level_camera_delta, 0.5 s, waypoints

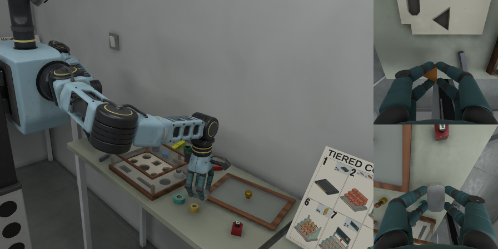R 66 603 873, 1 100 0, -41 0 -91, 30, tips 19 -22 131, 19 23 131, -19 23 131, -19 -22 131. L -361 639 1276, 0 100 0, 68 0 -73, 3, tips 19 8 131, 19 -11 131, -19 -9 130, -19 9 130. Base. Camera 704, 2 40 92, 100 -4 0

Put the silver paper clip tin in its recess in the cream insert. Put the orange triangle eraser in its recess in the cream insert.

R411458688500448501485t500505499i500490498m500491498r500510497 L501496501500500500497t500497499i500506498m500503499r500497499 B500500500
